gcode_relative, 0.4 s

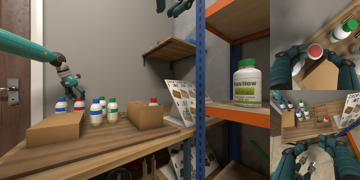R 384 42 373, 47 42 -78, 66 -75 0, 15, tips 0 -16 145, 12 16 147, -12 16 147. L 565 574 146, 50 3 -86, 9 -100 2, 46, tips 0 32 146, 12 -31 147, -12 -31 146. Base. Head 23 0. Camera 183 35 197, 92 39 0, 39 -92 0

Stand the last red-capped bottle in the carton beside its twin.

T1 G91 G1 X0.0 Y0.0 Z0.0 A0.0 B0.0 C0.0 S14.9
T2 G91 G1 X0.0 Y0.0 Z0.0 A0.0 B0.0 C0.0 S31.9
T2 M100 (thumb) 0.0 -8.1 0.1
T2 M100 (index) 0.0 8.4 0.0
T2 M100 (middle) 0.0 6.7 0.0
